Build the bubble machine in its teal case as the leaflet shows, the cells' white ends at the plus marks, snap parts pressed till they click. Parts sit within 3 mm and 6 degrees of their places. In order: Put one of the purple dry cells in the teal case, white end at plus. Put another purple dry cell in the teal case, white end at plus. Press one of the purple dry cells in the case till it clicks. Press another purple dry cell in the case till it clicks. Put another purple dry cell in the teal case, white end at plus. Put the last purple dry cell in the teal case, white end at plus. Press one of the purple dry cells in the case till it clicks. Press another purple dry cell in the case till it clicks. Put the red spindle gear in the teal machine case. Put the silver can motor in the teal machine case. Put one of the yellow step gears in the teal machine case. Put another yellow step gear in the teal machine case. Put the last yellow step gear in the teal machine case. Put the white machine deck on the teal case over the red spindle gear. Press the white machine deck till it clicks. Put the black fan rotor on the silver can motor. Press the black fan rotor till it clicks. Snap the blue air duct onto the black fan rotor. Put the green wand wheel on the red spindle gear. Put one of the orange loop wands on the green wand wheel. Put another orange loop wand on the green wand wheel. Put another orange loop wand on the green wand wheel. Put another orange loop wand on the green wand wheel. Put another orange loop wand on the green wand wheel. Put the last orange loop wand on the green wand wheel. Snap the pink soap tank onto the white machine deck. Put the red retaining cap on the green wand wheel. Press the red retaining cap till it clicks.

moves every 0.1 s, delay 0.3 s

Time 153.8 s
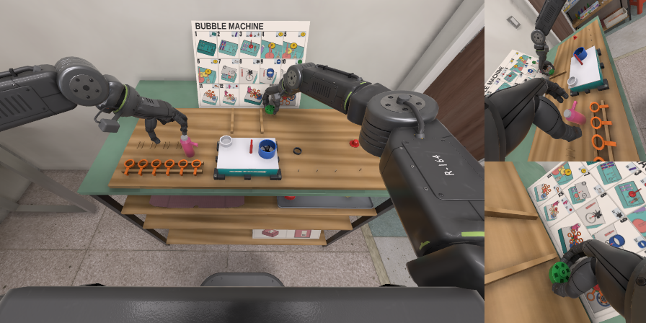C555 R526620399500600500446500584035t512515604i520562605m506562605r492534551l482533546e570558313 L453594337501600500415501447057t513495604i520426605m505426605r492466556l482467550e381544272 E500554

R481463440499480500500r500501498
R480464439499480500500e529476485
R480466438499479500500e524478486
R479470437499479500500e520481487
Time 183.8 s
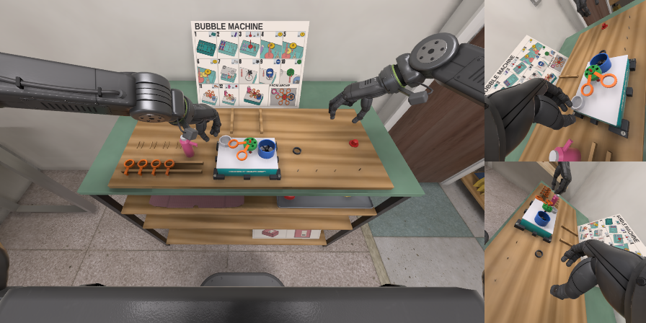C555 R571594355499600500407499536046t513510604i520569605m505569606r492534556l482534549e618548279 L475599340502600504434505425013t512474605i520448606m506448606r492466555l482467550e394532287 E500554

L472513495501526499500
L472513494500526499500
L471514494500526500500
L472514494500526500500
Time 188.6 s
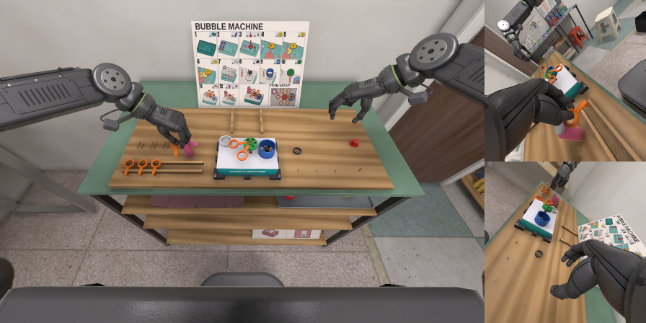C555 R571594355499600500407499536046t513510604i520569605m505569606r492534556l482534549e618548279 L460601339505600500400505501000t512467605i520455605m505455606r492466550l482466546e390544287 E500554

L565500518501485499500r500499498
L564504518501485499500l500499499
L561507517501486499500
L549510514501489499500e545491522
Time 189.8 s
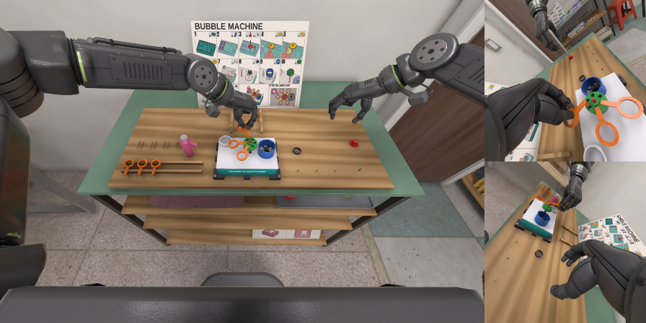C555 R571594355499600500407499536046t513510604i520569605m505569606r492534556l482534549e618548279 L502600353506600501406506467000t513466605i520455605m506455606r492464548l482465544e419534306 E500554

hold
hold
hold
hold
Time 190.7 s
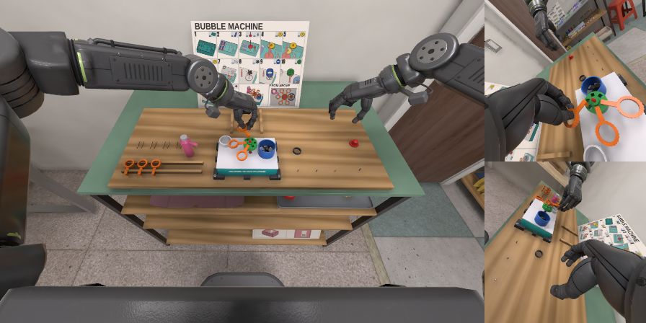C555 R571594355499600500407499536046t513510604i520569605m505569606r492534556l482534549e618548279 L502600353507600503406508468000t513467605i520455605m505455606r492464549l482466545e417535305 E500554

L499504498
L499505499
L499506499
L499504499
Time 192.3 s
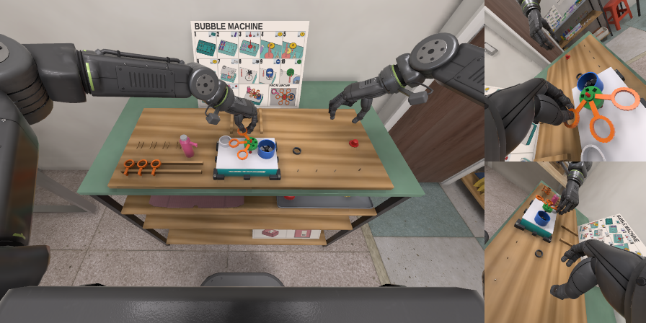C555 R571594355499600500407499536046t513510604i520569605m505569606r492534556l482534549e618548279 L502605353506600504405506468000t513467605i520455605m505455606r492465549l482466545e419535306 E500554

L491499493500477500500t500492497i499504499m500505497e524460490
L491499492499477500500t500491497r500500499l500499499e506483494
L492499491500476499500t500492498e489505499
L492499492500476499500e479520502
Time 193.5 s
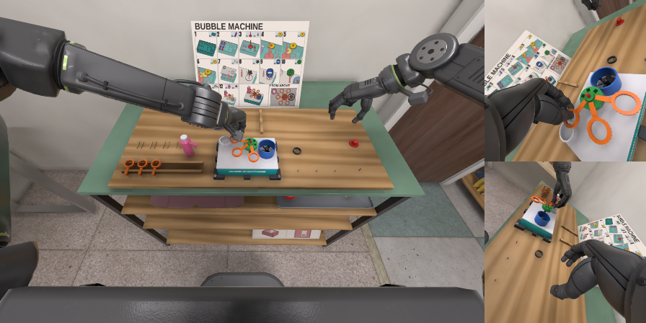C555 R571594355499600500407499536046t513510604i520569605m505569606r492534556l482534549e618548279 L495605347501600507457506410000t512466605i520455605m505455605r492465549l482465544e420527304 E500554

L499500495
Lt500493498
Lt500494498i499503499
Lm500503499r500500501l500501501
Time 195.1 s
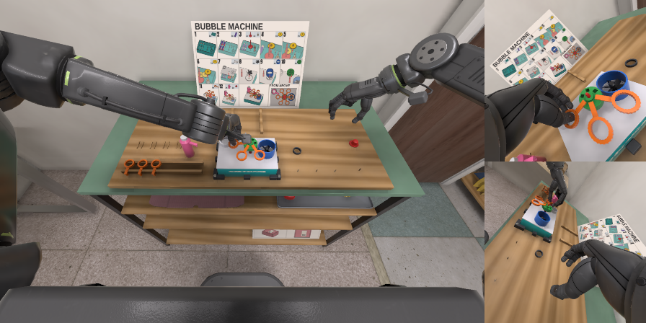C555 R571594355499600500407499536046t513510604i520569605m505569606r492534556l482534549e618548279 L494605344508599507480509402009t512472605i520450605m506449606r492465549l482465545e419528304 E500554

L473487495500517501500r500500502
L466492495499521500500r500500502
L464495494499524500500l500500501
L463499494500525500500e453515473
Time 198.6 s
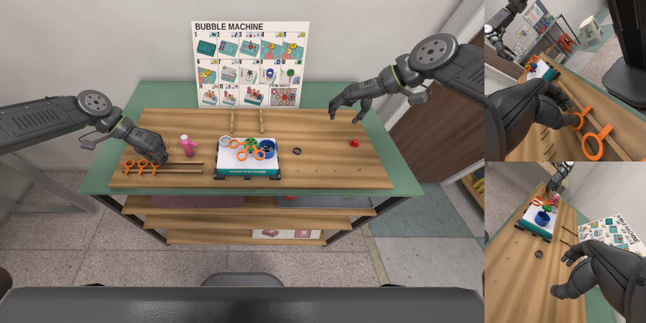C555 R571594355499600500407499536046t513510604i520569605m505569606r492534556l482534549e618548279 L435621334506600499402506519012t512473605i520448605m506448606r492466555l482467550e383555278 E500554

hold
hold
L500500499t500495500i500503500m499504500
L500501499t500493500i500505500m499506500
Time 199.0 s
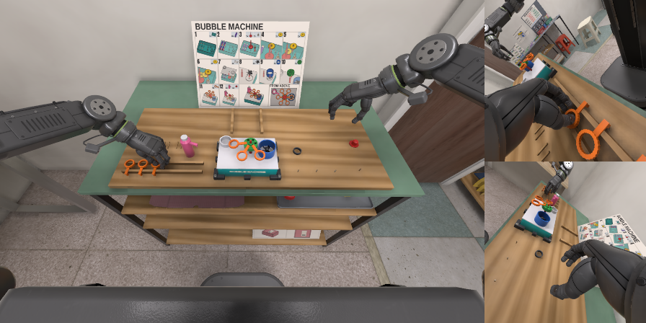C555 R571594355499600500407499536046t513510604i520569605m505569606r492534556l482534549e618548279 L435624335506600499402506520012t512473605i520448605m506448606r492466555l482467550e383556279 E500554

Lt500493500i500505500m500506500
Lt500493499i500506500m500506499
Li500506500m500506499
L500500499t501496498i499502499m500503498
Lt501491497i499503498m499505497r500500498l500500498
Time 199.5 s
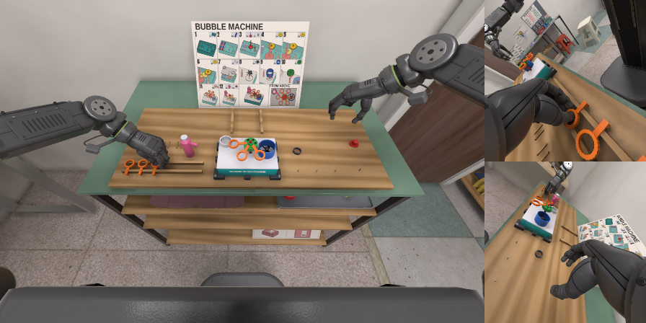C555 R571594355499600500407499536046t513510604i520569605m505569606r492534556l482534549e618548279 L435624335506600499402506520002t512467605i520453606m505452606r492466555l482467550e383556279 E500554

L500499499i499503497
L502491500t501493498i500499499m500503499r500500497
L506480501500498500500t502494498i499501498l500500498
L517469504500495500500r499500498
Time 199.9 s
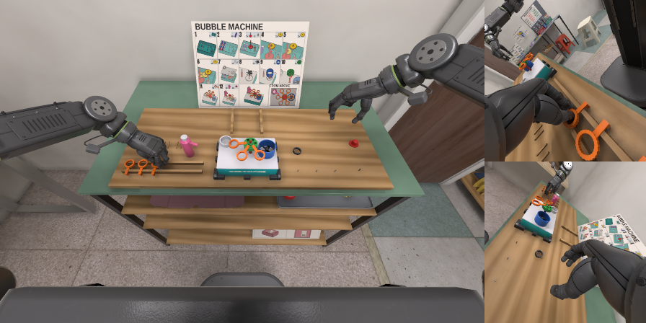C555 R571594355499600500407499536046t513510604i520569605m505569606r492534556l482534549e618548279 L435625335506600499402506520000t512466605i520456606m505454606r492466554l482467549e383556279 E500554

L528461506500492500500t501496498r499500498l500499498e504484505
L539457508500490500500r500499498e508480511
L545456510500489500500
L550459511500488500500
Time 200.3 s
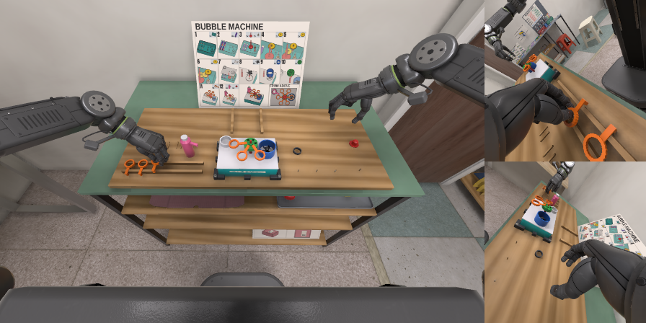C555 R571594355499600500407499536046t513510604i520569605m505569606r492534556l482534549e618548279 L438618335506600499402506517000t513465604i520454605m506454606r492466552l482467547e384553279 E500554

L553462512500488499500
L556467512500487499500t500494499i500503499e523480524
L558471513501487499500t500493498i500504499m499503498r500500499l500500499e527479526
L560476513501488500500e532478528
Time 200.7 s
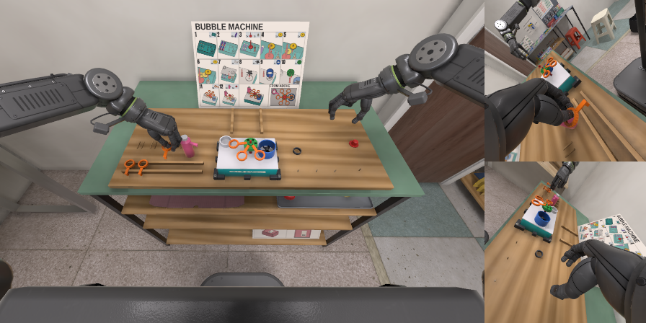C555 R571594355499600500407499536046t513510604i520569605m505569606r492534556l482534549e618548279 L453604339505600499400505504000t513465604i519454605m506454606r492465550l482466546e387546284 E500554

L562481514501488499500r500499498e537479529
L562490515501488499500
L563499515500488499500l501500499
L560510514500488499500
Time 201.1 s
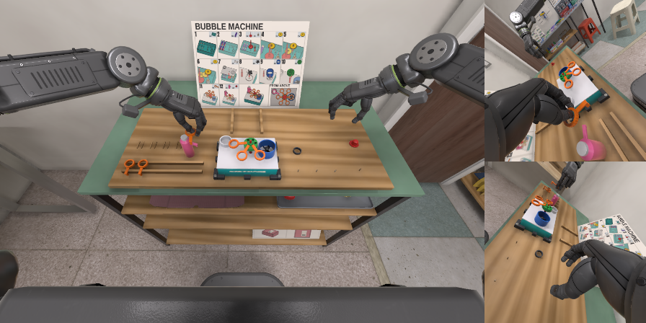C555 R571594355499600500407499536046t513510604i520569605m505569606r492534556l482534549e618548279 L472595344505600500401505490000t512465604i520454605m505454605r492465549l482466545e397539293 E500554

L556517512501488499500e547493525
L543519509501490499500e540494519
L530516506501493500500e530497513
L516510503e518500508
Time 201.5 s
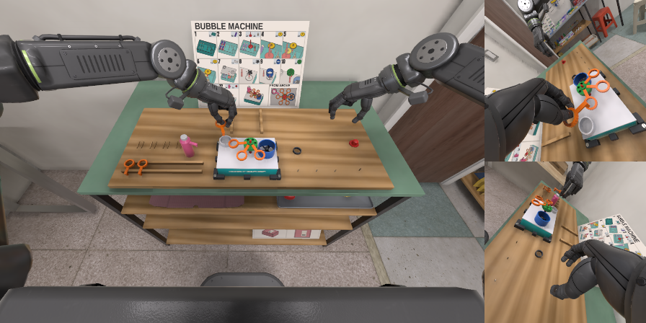C555 R571593355499600500407499536046t513510604i520569605m505569606r492534556l482534549e618548279 L492595350505600500403505477000t512465604i520454605m505454605r492464548l482466544e412535302 E500554

hold
Lt500496499i499503499m500502499
L499500500501500499500r499501501l500500501
hold
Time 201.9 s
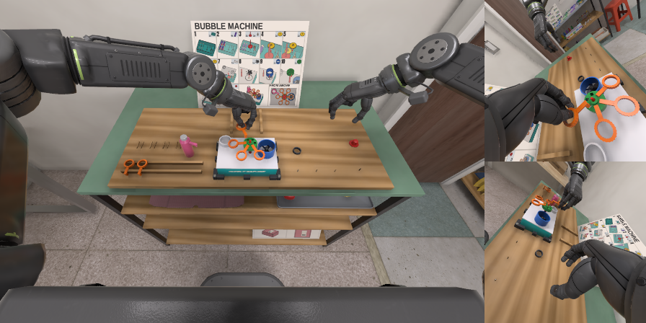C555 R571594355499600500407499536046t513510604i520569605m505569606r492534556l482534549e618548279 L502600352505600501405505469000t512465604i520454605m505454605r492464548l482466544e419534306 E500554

hold
hold
hold
hold
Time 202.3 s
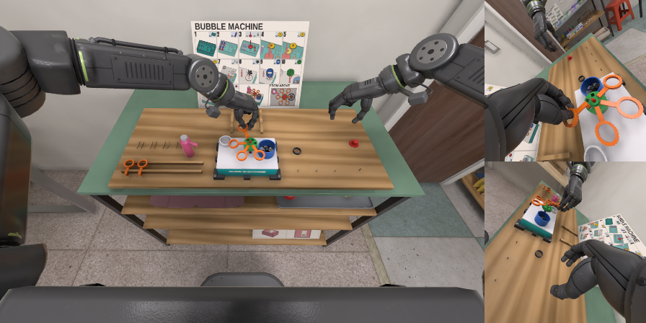C555 R571594355499600500407499536046t513510604i520569605m505569606r492534556l482534549e618548279 L502600352505600502405506469000t512465605i520455605m505454605r491465549l482466545e419534306 E500554

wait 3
L499500498502497499500
L498500498505494498500
L498501498508490497500
L497501497509488497500
L498501497508489497500e522459491
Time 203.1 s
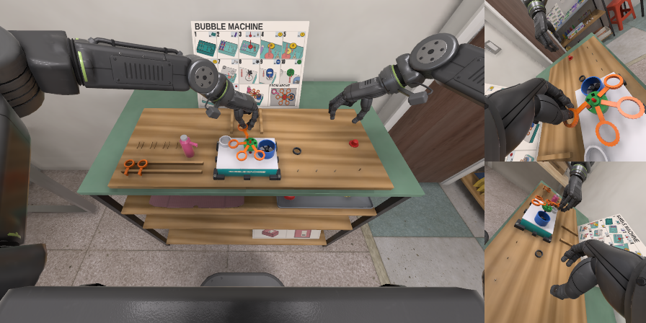C555 R571594355499600500407499536046t513510604i520569605m505569606r492534556l482534549e618548279 L502600352506600504406507467000t512465605i520455605m505454605r491465549l482466545e419533305 E500554

L497500497506492497500e525462491
L498501497e519477495
L498502497e512489498
L499505498e506499501
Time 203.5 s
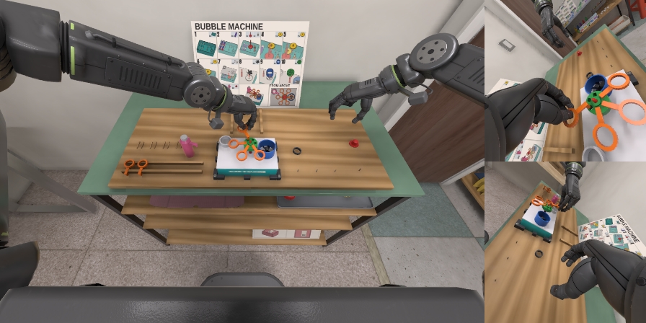C555 R571594355499600500407499536046t513510604i520569605m505569606r492534556l482534549e618548279 L502601353509599514411514457000t512465605i520455605m505454605r491465549l482466545e425520303 E500554

L499506498e504502502
Le502503502
Le500503502
Le499503501
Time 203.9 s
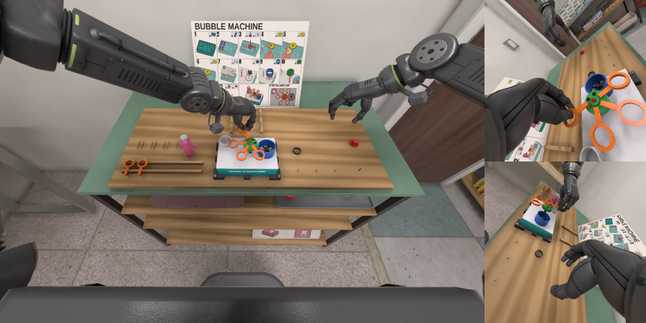C555 R571594355499600500407499536046t513510604i520569605m505569606r492534556l482534549e618548279 L501602352509598515412515455000t512465605i520455605m505454605r491465549l482466545e428517302 E500554

Le499503501
Le499502501
Le499502501
Le500502501
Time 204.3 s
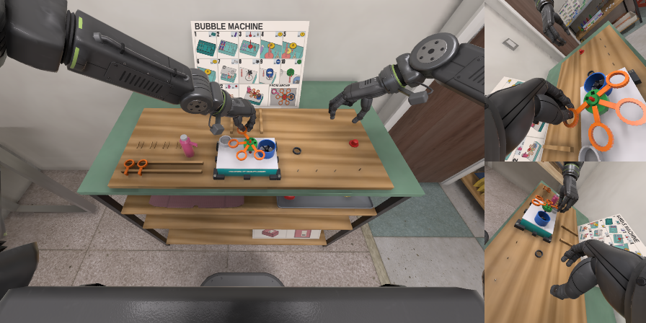C555 R571593355499600500407499536046t513510604i520569605m505569606r492534556l482534549e618548279 L501602352509598515412515455000t512465605i520455605m505454605r491465549l482466545e429517302 E500554

Le500502501
Le499502501
Le499502501
Le499503501
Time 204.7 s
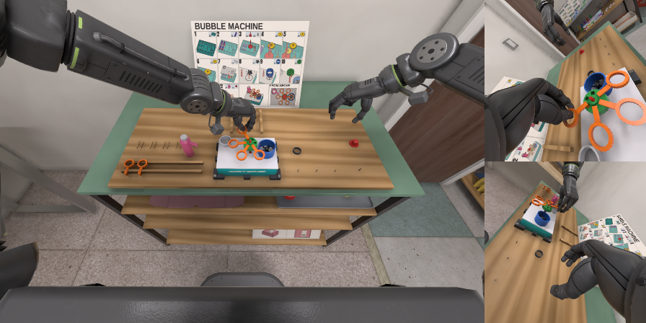C555 R571593355499600500407499536046t513510604i520569605m505569606r492534556l482534549e618548279 L501602352509598515412515455000t512465605i520455605m505454605r491465549l482466545e429517302 E500554

Le499503501
Le499502501
Le499502501
Le500502501
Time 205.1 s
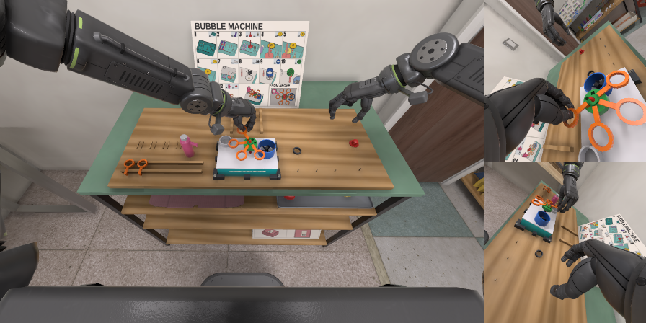C555 R571593355499600500407499536046t513510604i520569605m505569606r492534556l482534549e618548279 L501602352509598515412515455000t512465605i520455605m505454605r491465549l482466545e429517302 E500554

Le500502501
Le500502501
Le499502501
Le499503501
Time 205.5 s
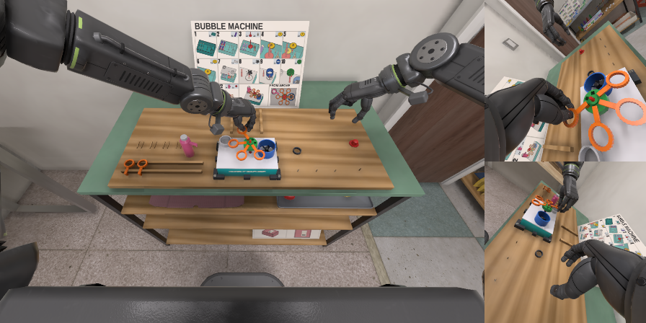C555 R571593355499600500407499536046t513510604i520569605m505569606r492534556l482534549e618548279 L501602352509598515412515455000t512465605i520455605m505454605r491465549l482466545e429517302 E500554

Le499503501
Le499502501
Le499502501
Le499502501
Le499502501
Le499502501
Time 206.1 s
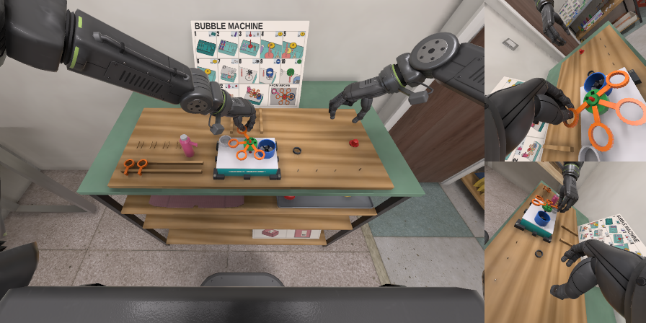C555 R571593355499600500407499536046t513510604i520569605m505569606r492534556l482534549e618548279 L501602352509598515412515455000t512465605i520455605m505454605r491465549l482466545e429517302 E500554

L502502499498499503500e490518506
L502505501494498508500e486534512
L502507501491499509500
L500505501
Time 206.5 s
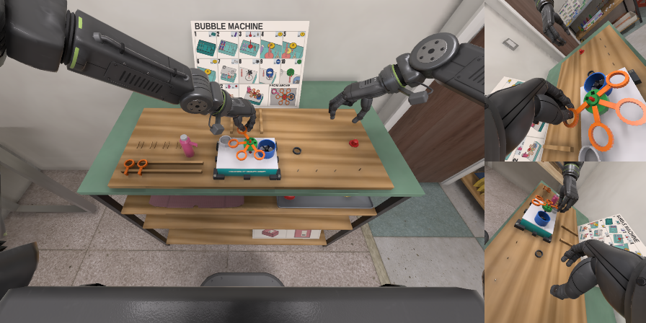C555 R571594355499600500407499536046t513510604i520569605m505569606r492534556l482534549e618548279 L501602352509598515412515455000t512465605i520455605m505454605r491465549l482466545e428518302 E500554

L498503499496496503500e498509503
L495501497499488501500e503495499
L492499495500482500500e503489496
L491499494500478500500e498494497
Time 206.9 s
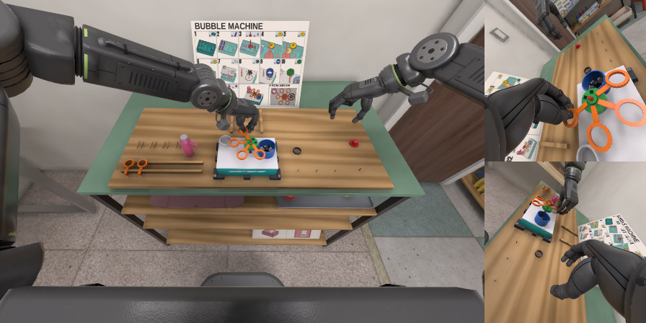C555 R571593355499600500407499536046t513510604i520569605m505569606r492534556l482534549e618548279 L502604353501600508412504454000t512465605i520455605m505454605r491465549l482466545e425526305 E500554

L490500494500477500500e492504499
L491500494501476500500t501494498i499503498r500500501e490510501
L491500494501476499500t501493497i499504498
L492499493501475499500m500503499r500499499
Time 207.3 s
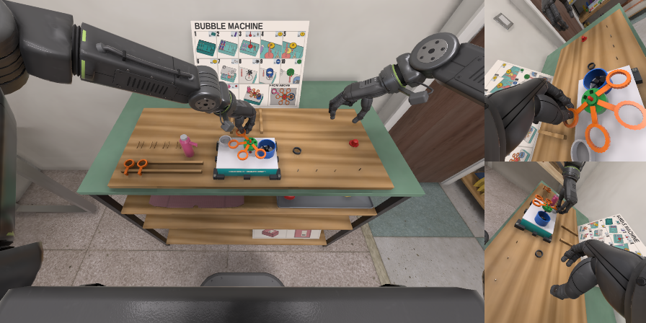C555 R571593355499600500407499536046t513510604i520569605m505569606r492534556l482534549e618548279 L500604352498600506422503437000t512465605i520455605m505454605r491465549l482466545e424524304 E500554

L493498493500476499500t501493498l500500499
L493499492500476500500
L493499491500476500500
L493500491500476500500e510498503
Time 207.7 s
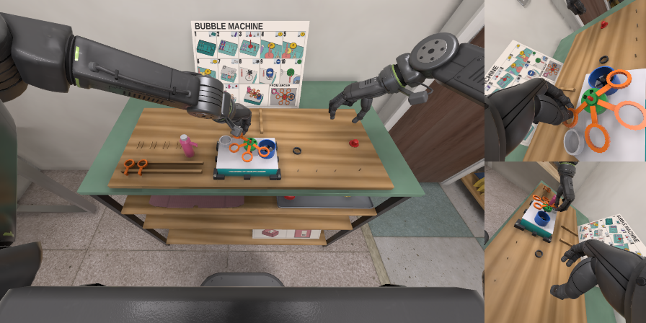C555 R571594355499600500407499536046t513510604i520569605m505569606r492534556l482534549e618548279 L497605350497600506440503420000t512465604i520455605m505454605r491465549l482466545e422527304 E500554

L494500490500476500500
L495499490500476500500
L496499490500476501500
L496500490500476501500e519497504
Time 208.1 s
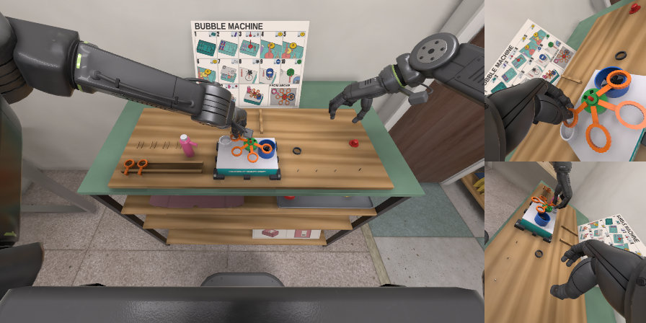C555 R571594355499600500407499536046t513510604i520569605m505569606r492534556l482534549e618548279 L495605348496600505467503406000t512465604i520455605m505454606r491464548l482466544e424527305 E500554

L497500491501480501500e519493502
Le513493501
Lt501494498
L498499498t501496498i499503499m500503499
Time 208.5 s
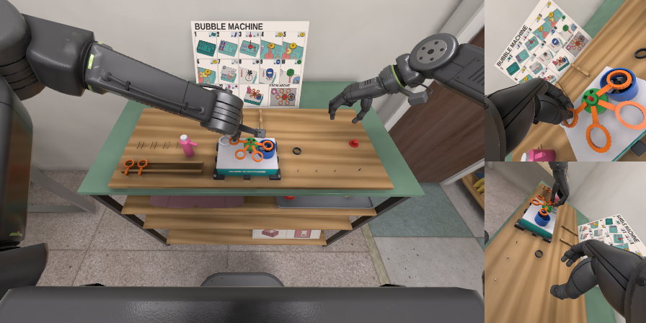C555 R571594355499600500407499536046t513510604i520569605m505569606r492534556l482534549e618548279 L494605345494600504494503400000t512465604i520455605m505454606r491464548l482466544e429526306 E500554

Lr500501501l501500501
Lm500502499
Lt501495499
L499500499500500499500t501496499i500502499
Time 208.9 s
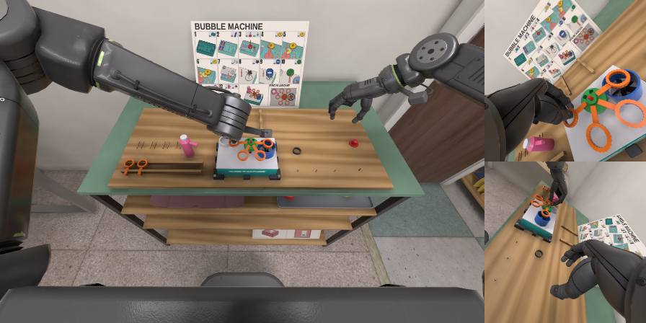C555 R571594355499600500407499536046t513510604i520569605m505569606r492534556l482534549e618548279 L494605344494600504501504400000t512465604i520455605m505454606r491464548l482466544e431525307 E500554

L498501499500500494500t500499500i500501500m500501500
L497503499500500489500t500501500i500499500m500499500
L497503499500500489500t500501500i500499500
Lt500502500i500498500m500498500
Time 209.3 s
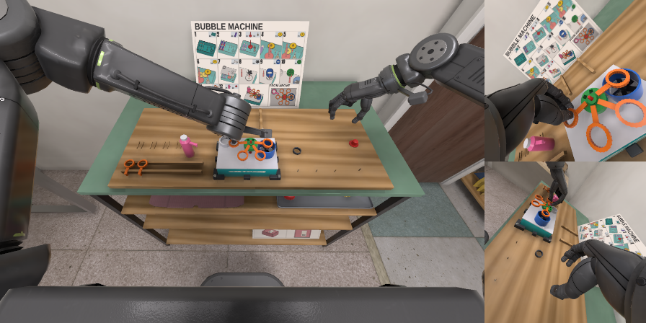C555 R571594355499600500407499536046t513510604i520569605m505569606r492534556l482534549e618548279 L494605344494600504501504400000t512466604i520455605m505454606r491465549l482466545e430525307 E500554

Lt500503500i500497500m500497500
L500498499500500500500t500505500i500495500m500495500r500500501
L501489499500500506500i500497500r500500502l500501502
L500479499500500511500t501503500i500498501l500501503
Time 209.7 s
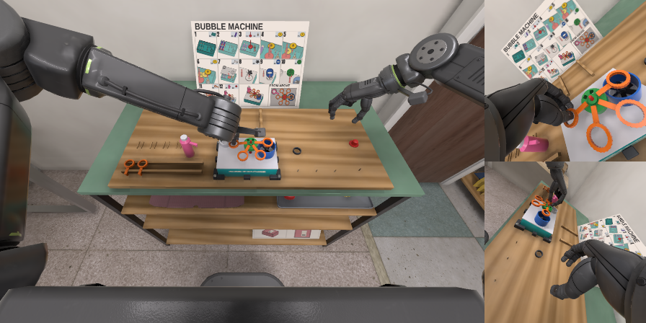C555 R571594355499600500407499536046t513510604i520569605m505569606r492534556l482534549e618548279 L494606344504600504502504400002t512468605i520453605m505452606r491465549l482466545e425528306 E500554

L495476498500503510500t501502500r500500502l500501503e507479493
L488480497500508506500i500499500l500500503e491483489
L478486496500514502500r500500502
L470490496500519500500
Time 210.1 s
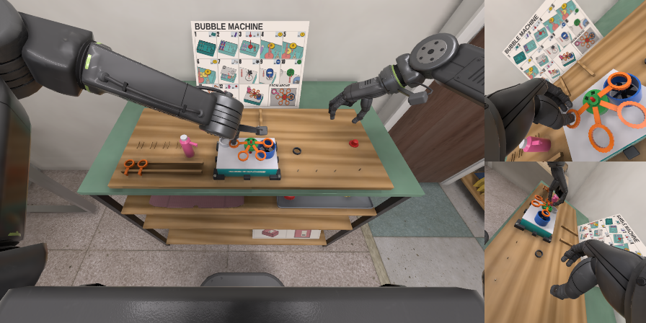C555 R571594355499600500407499536046t513510604i520569605m505569606r492534556l482534549e618548279 L493602344498600504501504400011t512472605i520449606m505448606r491465551l482467547e428523305 E500554

L465493496500522499500r500500502
L464495495500523499500
L465498494500524499500
L465501494500524499500r500501501e449519473
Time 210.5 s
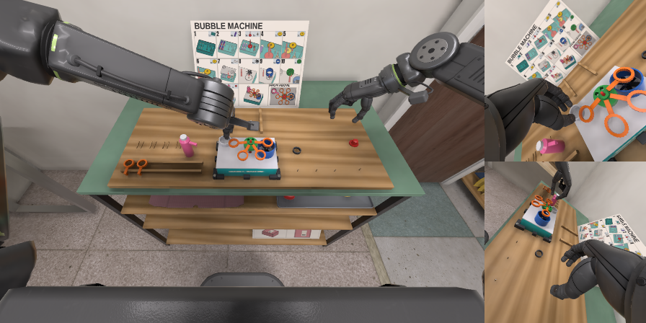C555 R571593355499600500407499536046t513510604i520569605m505569606r492534556l482534549e618548279 L486597343495600504485504401012t513473604i520448605m505448606r491465553l482467549e416521299 E500554

L464504494500524499500e451525472
L464506495500524499500e454529471
L464508495500524499500e460528471
L465509495500524499500e465527471
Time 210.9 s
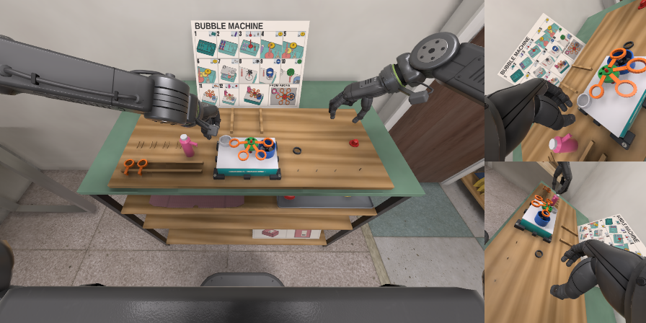C555 R571593355499600500407499536046t513510604i520569605m505569606r492534556l482534549e618548279 L475597341497600506459504409012t513473604i520448605m505448606r491466555l482467550e399526290 E500554

L465510495500524499500e471526473
L466511495499524499500e475526475
L466512496500524499500
L466512496500524500500
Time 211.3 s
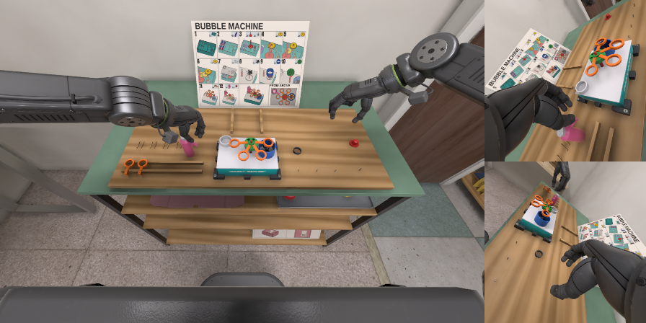C555 R571593355499600500407499536046t513510604i520569605m505569606r492534556l482534549e618548279 L464600340500600506436504423012t513473604i520448605m505448606r491466555l482467550e387535280 E500554

L466513496500524500500
L467513495500524500500
L468514495499525499500
L468514495499525499500
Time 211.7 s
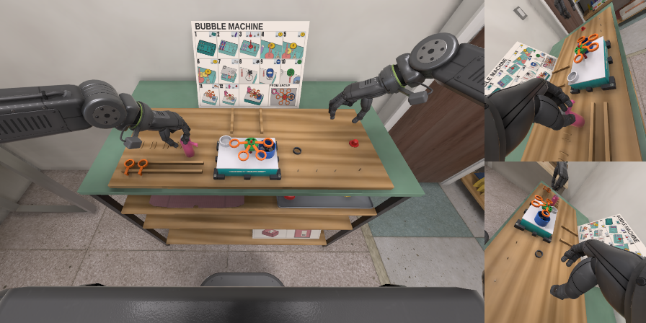C555 R571594355499600500407499536046t513510604i520569605m505569606r492534556l482534549e618548279 L453604338502600505418505443012t513473604i520448605m505448606r491466555l482467550e381543273 E500554

L469515496500525499500
L469515496500524499500
L469516496500524500500
L470517496500524500500e504507508
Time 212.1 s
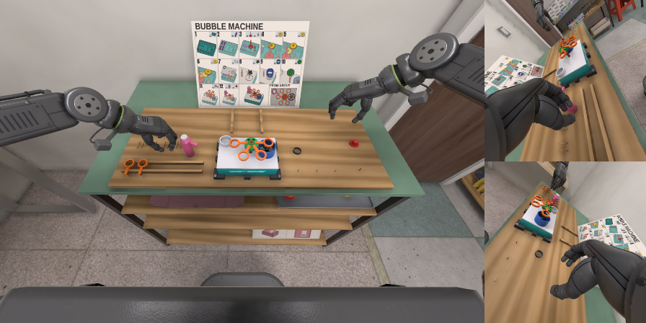C555 R571593355499600500407499536046t513510604i520569605m505569606r492534556l482534549e618548279 L443608337504600503407505465012t513473604i520448605m505448606r491466555l482467550e379547270 E500554

L471517495499524500500e506505512
L473516496499523500500
L478513496499518500500
L484510497500513500500
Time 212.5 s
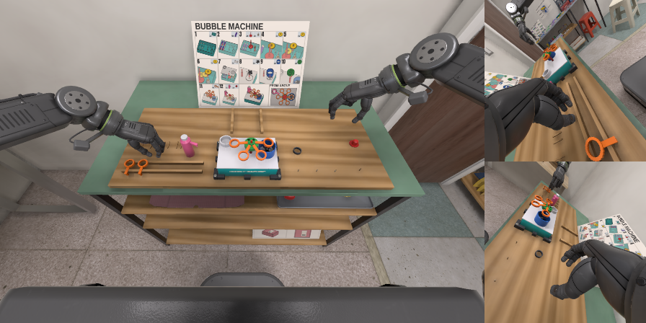C555 R571593355499600500407499536046t513510604i520569605m505569606r492534556l482534549e618548279 L432614336506600501400506495012t513473604i520448605m505448606r491466555l482467550e379551271 E500554

L491505498
hold
L499500499500501501500
hold
